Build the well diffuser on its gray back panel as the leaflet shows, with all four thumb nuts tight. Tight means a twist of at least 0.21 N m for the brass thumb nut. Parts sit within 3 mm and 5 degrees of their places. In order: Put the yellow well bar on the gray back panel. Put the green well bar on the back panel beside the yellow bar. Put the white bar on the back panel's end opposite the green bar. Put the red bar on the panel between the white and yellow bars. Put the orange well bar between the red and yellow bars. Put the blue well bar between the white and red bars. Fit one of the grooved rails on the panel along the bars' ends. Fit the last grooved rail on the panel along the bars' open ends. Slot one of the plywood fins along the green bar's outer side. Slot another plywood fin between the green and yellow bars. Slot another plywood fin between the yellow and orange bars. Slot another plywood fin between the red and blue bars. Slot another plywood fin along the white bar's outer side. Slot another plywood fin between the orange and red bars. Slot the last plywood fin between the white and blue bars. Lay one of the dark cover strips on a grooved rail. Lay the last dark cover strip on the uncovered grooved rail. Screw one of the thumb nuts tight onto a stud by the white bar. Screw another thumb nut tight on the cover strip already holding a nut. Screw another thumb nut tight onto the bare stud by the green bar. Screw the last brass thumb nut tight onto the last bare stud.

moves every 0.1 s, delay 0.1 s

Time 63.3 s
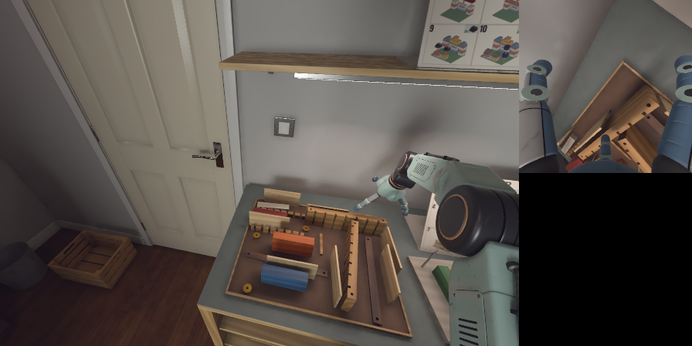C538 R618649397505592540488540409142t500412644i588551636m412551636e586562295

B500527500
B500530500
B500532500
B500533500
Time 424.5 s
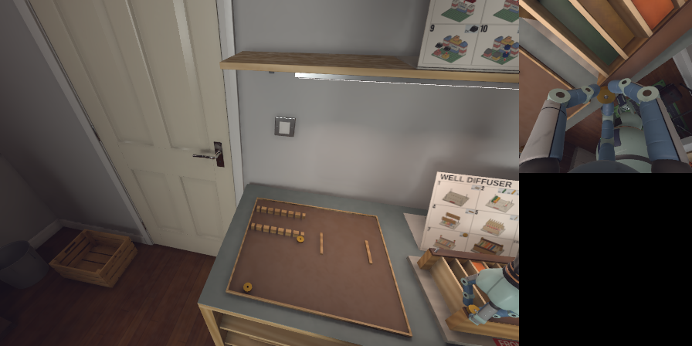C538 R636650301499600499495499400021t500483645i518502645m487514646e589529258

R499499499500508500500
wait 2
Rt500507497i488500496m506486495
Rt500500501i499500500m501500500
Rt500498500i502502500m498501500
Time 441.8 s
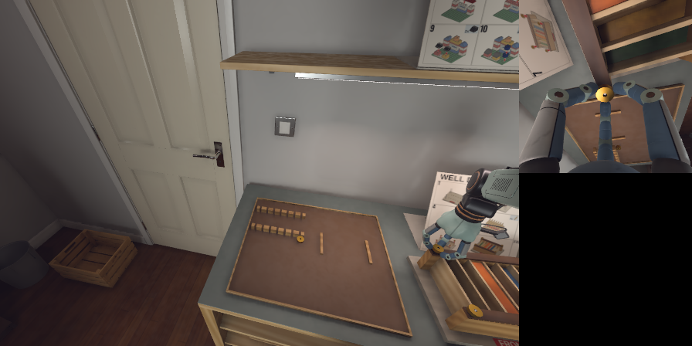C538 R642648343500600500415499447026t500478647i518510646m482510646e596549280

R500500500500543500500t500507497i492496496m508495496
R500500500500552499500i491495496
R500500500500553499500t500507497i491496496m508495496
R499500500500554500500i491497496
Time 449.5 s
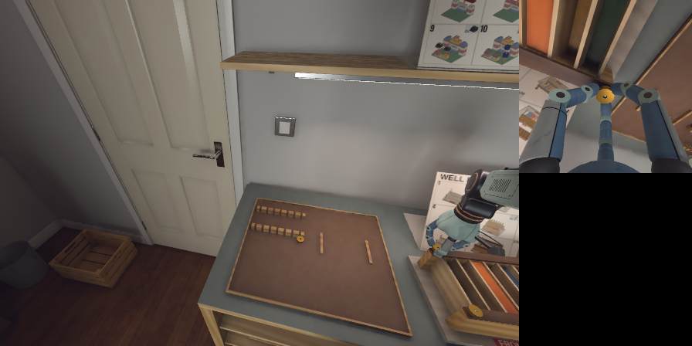C538 R642649343501600499409501542022t500481646i516508646m484510646e595549280

R500500500500553499500
R500500500500553499500
R500499500500553500500
R500499500500553500500
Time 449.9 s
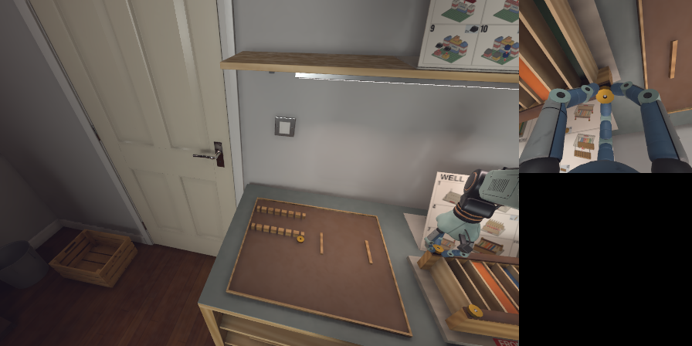C538 R642649343500600498477502597022t500481646i516509646m483510646e595549280

R500500500500554500500i489496495m510492495
R500500499500553499500
R500499499500553499500
R500499499500554500500
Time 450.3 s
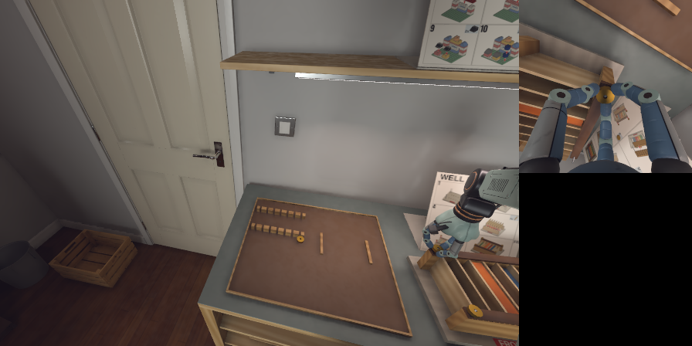C538 R642649343500600498555502583022t500482646i516509646m483511646e596550281

R501500499500554500500
R500500499500554499500
R500500499500554499500
R500500499500554500500i488497495m509491495
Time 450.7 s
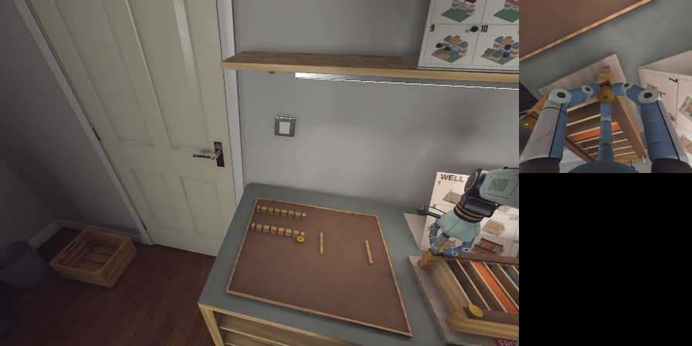C538 R642649344500600498597501526022t500482646i516509646m484511646e596550281

R500500498500553500500
R500500498500553499500
R499500498500553499500
R499500498500554500500
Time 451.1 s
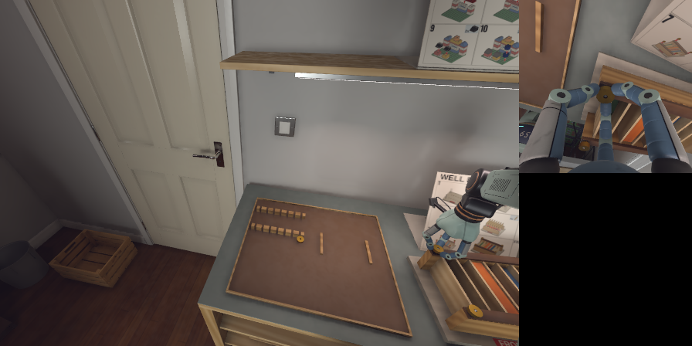C538 R642649344499600499585500448022t500482646i516509646m483510646e596550280

R499500498500553500500
R499500498499553500500
R499500499499554500500
R499500499500553499500
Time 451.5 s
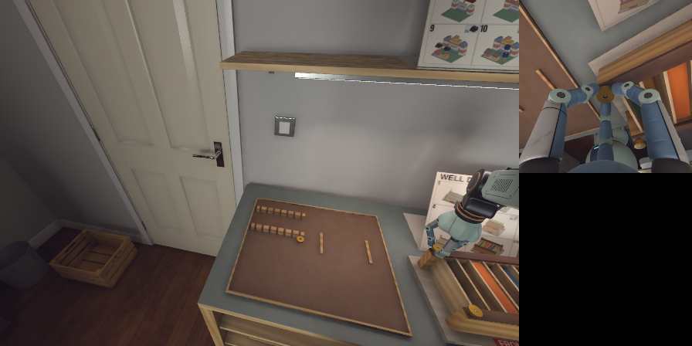C538 R642649343498600499510499401022t500481647i516509646m483510646e596550280

R498500499500549499500
R498500499500530500500
R498500500500511500500
hold
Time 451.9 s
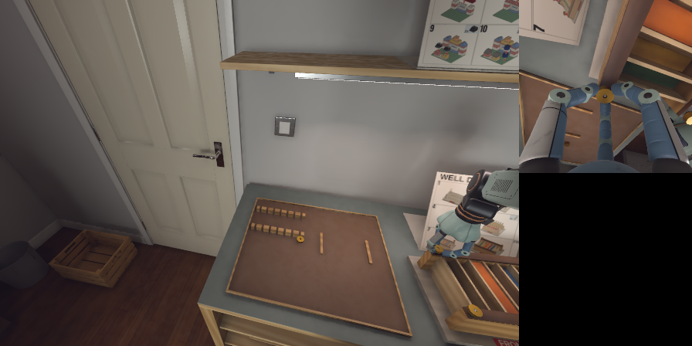C538 R642649343499600500463500407022t500481647i516509646m483509646e596549280

hold
R499498500t500507497i490498496m507494496
R499497500499496500500t500502499i497499499m502498499
R498498500500477501500t500499500i501501500m499500500
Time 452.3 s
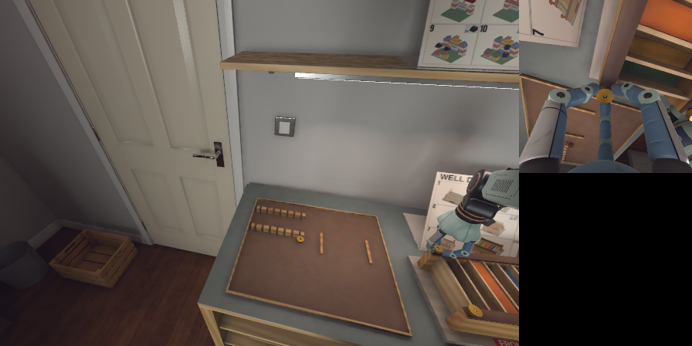C538 R642649343499600499465499406023t500480647i516509646m483510646e596549280

R498498500500456501500t500497500i503501500m498502500
R499498499500447500500t500495500i504502500m496503500
R500499500500446500500t500494499i505503499m495504500
R500500500500446501500t500496500i505502500m497502500
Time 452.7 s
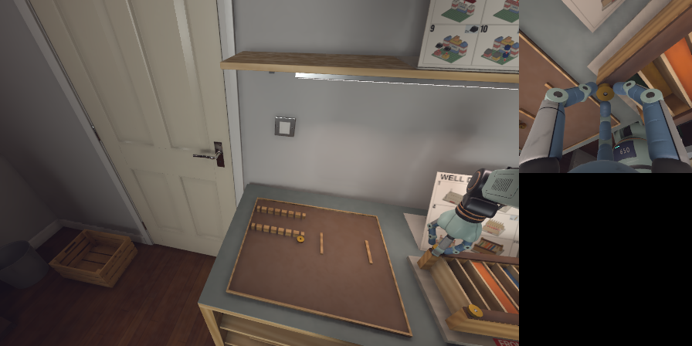C538 R642648343499600499536499407032t500475647i520512646m479512646e596549280

R500501500500446501500i503501500m498501500
R500500500500447501500
R500500500500447501500
R500500500500447500500
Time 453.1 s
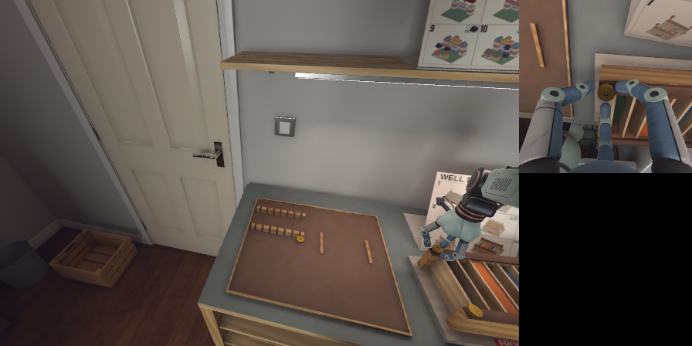C538 R642648343499600498593501463036t500473647i523513646m478513646e596550281

R500500500500448500500
R500500500500446501500
R500500500500447501500
R500500500500447501500
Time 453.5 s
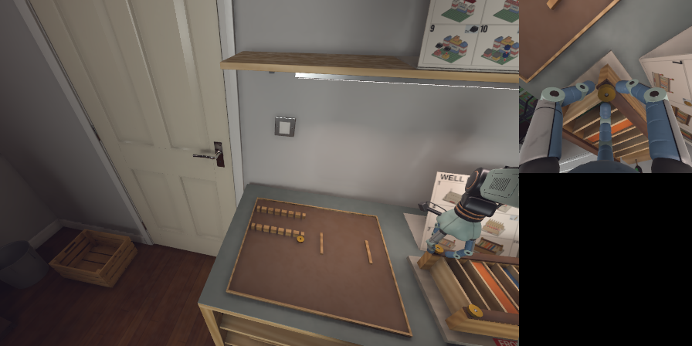C538 R642649343500600498591501542036t500473647i523513646m478513646e596550281

R500500500500447501500
R500500500500446501500
R500500500500447500500
R500500500500447500500
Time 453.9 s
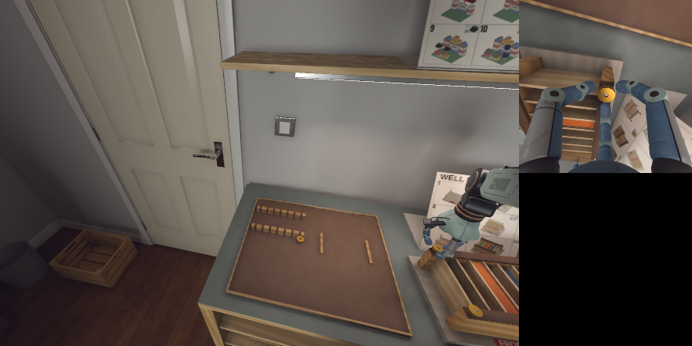C538 R642649343500600498531502595036t500473647i523513646m478513646e595549280

R500500500500447501500
R500500500500447501500
R500500500500447500500
R500500500500447500500
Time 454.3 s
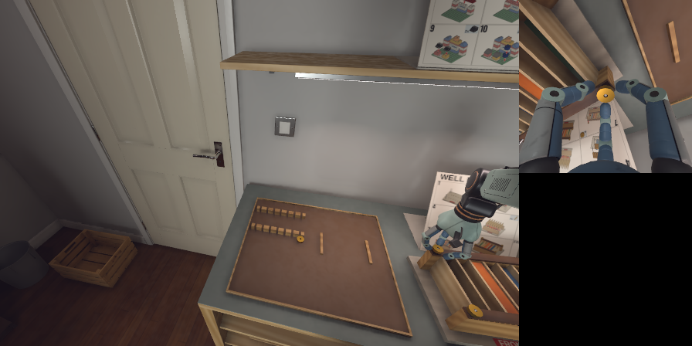C538 R642648343501600499452501588036t500473647i523513646m478513646e595549280

R500500500500447501500
R500500500500448501500
R500500500500448500500
R500500500500446500500
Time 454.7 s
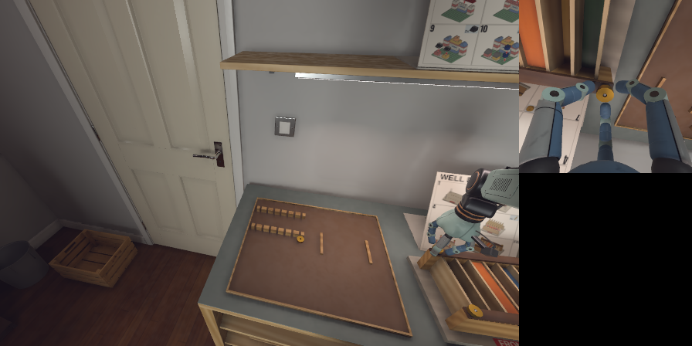C538 R642648343500600499403500526036t500473647i523513646m478513646e595549280

R500500500500447501500
R500500500500446501500
R500500500500451500500
R500500500500470500500
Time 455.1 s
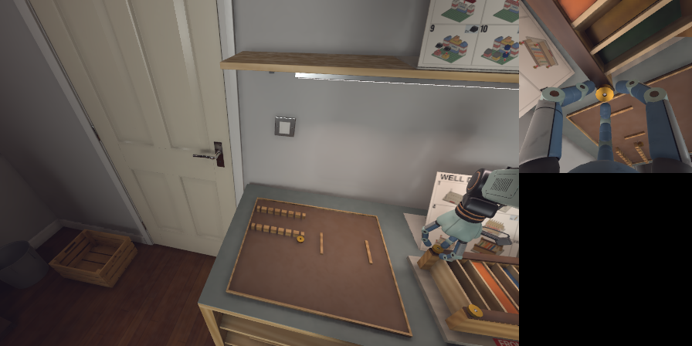C538 R642648343500600499417499445036t500473647i523513646m478513646e596549280

R500500500500490500500
hold
hold
R500501500t500506500i495498500m505497500
R500502500i491495500m509495500
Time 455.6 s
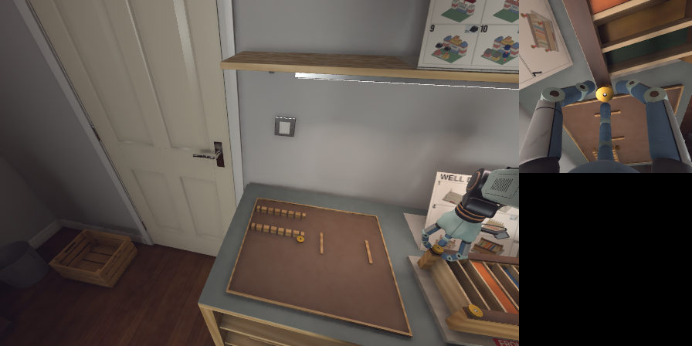C538 R642649343500600499419499441036t500474647i523513646m478513646e596549280

Rt500506500i496498500m504498500
R500501500500504500500t500506500i496498500m504498500
R500500500500523500500t500503499i498499499m502499499
R499501499500543500500t500506497i493496497m507496497
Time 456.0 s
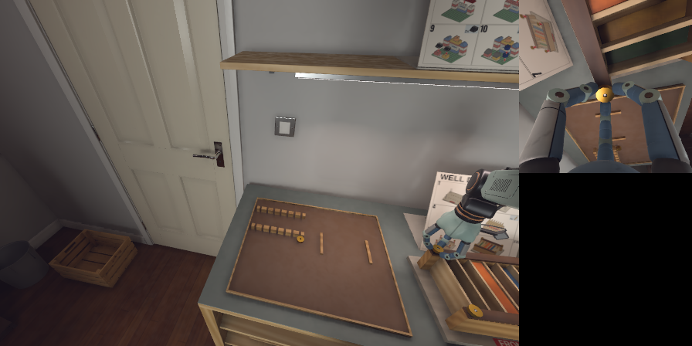C538 R642649343500600500415499448025t500479648i517510647m483510647e596549280

R499501499500551499500t500508495i489494494m510493494
R500500500500553499500t500509496i488495495m511493495
R500500500500554500500i489497495
R500499500500553500500m510493495
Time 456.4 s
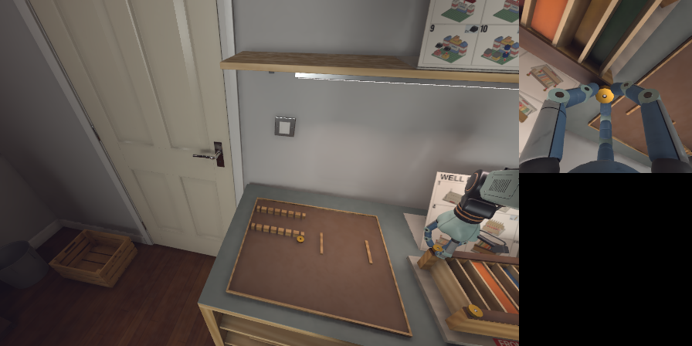C538 R642649343500600499405500532022t500481646i516508646m484510646e596549280

R500500500500554499500
R500500500500553499500t500507497
R500499500500553500500
R500500500500553500500
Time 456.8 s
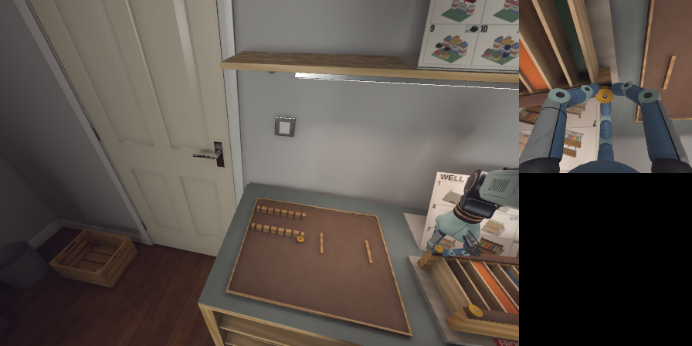C538 R642649343500600499458501591022t500481646i516509646m484510646e595549280

R500500499500553500500
R500500499500553500500
R500500499499554499500
R500500499499554499500
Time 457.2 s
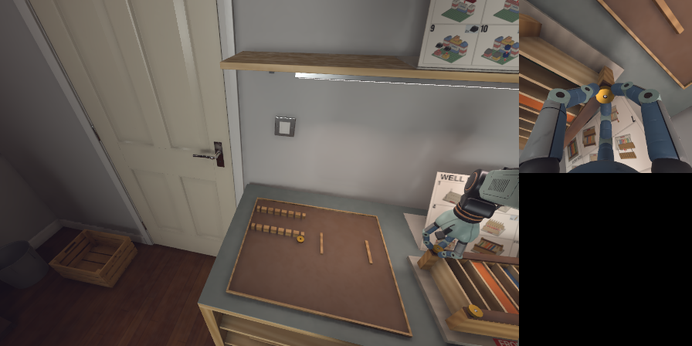C538 R642649343500600498538502593022t500481646i516509646m484511646e596550281

R500500499500553500500
R500500499500554500500i489497495m510491494
R500500499500554499500
R500500499500553499500
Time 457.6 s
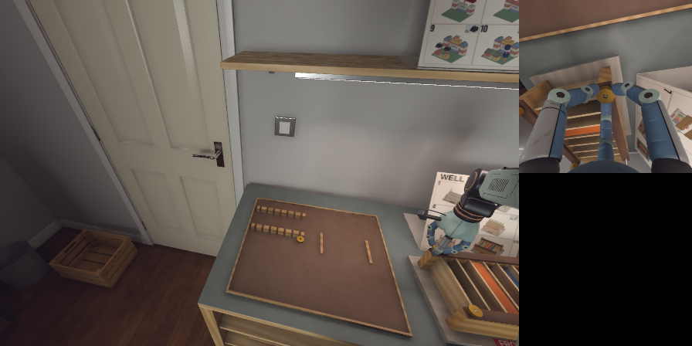C538 R642649344499600498589502545022t500481646i516509646m484510646e596550281

R499500499500553500500
R499500499500552500500
R499500498500553500500
R499500498500554499500
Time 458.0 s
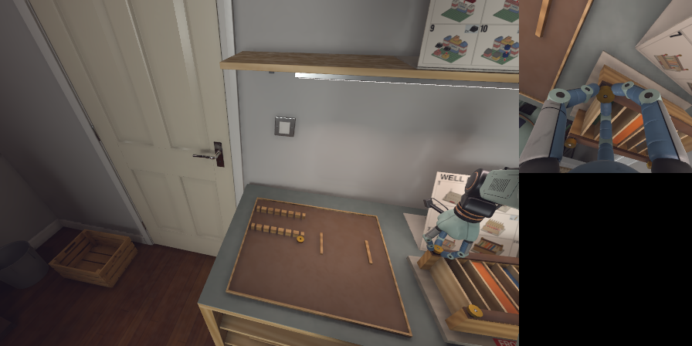C538 R642649344499600498594501467022t500481646i516509646m484510646e596550281

R499500499500554499500
R499500499500553500500
R499500499500554500500
R499500499500553500500
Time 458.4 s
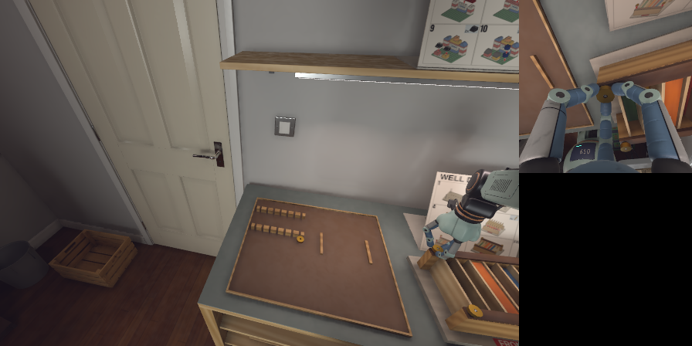C538 R642650343499600499530500405022t500481646i516509646m484510646e596550280

R498499499500553499500i488498496
R498500500499550499500
R499500500500530500500
R499500500500510500500
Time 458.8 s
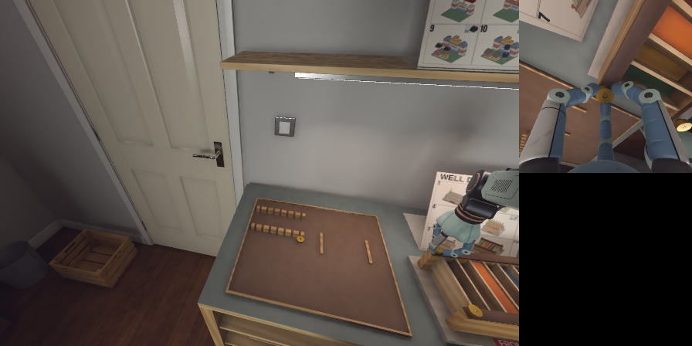C538 R642650343499600500465499406022t500480646i516509646m484509646e596550280

hold
R499500500500500500500
Rt500506497i491499496m508494496
R499498500t500502499i497500499m503498499
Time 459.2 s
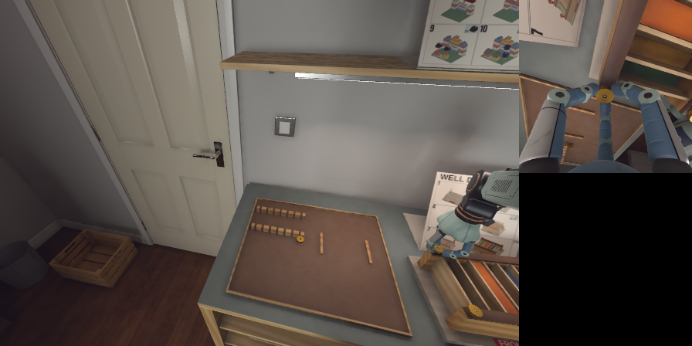C538 R642650343499600500463499407022t500480646i516509646m484509646e596549280

R499497500500496500500t500499500i501501500m499501500
R499498500500477501500t500497500i503502500m497502500
R499498500500457501500t500495500i504502500m496502500
R499499500500449500500
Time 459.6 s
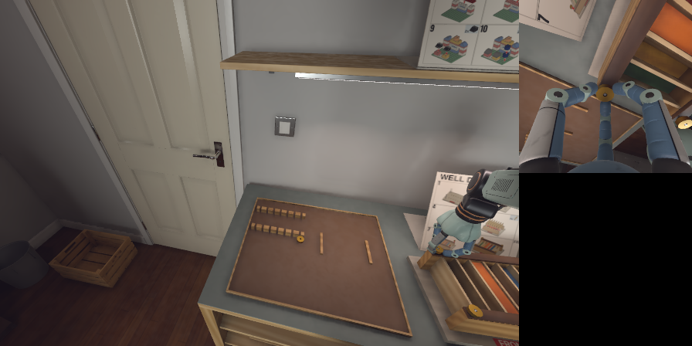C538 R642649343498600499496499400028t500477646i519511646m481511646e596549280

R500500500500446500500t500498500i503502500m497502500
R500500500500447501500t500499500
R501500500500447501500i502501500
R501500500500446501500m499501500
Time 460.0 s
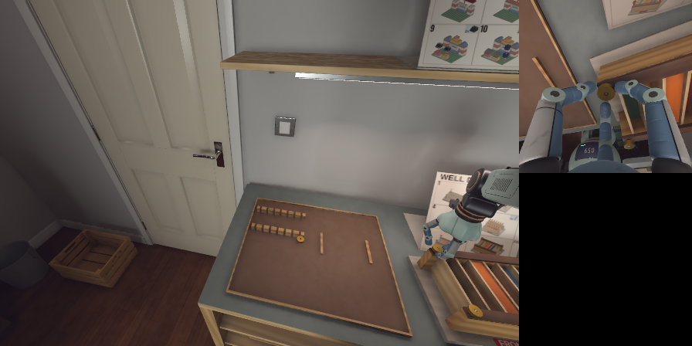C538 R642649343499600498570500429034t500474646i521513646m478512646e596550280

R500500500500446501500
R499500500500447500500
R500500500500447500500
R500500500500448501500
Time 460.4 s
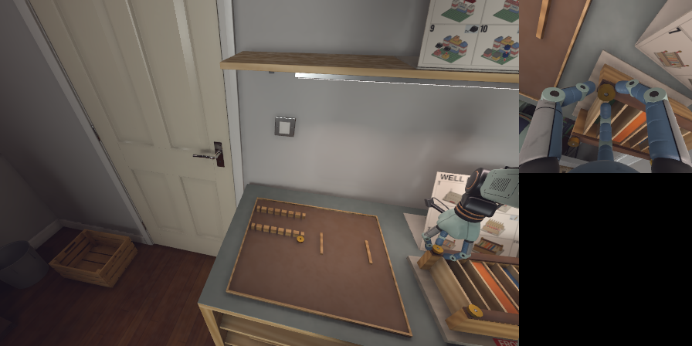C538 R642649343499600498599501512036t500474646i522513646m478513646e596550281

R500500500500447501500
R500500500500446501500
R500500500500446501500
R500500500500448501500
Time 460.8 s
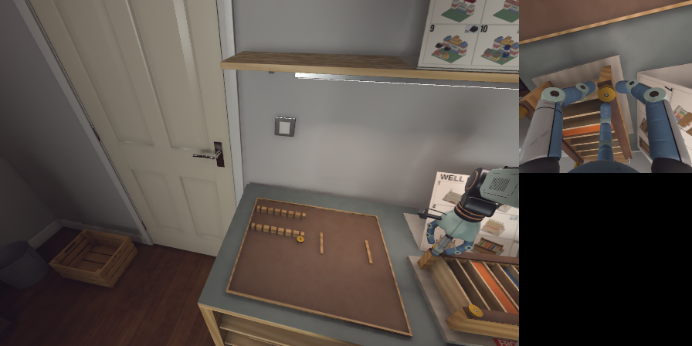C538 R642649343500600498559502581036t500474646i522513646m478513646e596550281

R500500500500448500500
R500500500500447500500
R500500500500446501500
R500500500500446501500
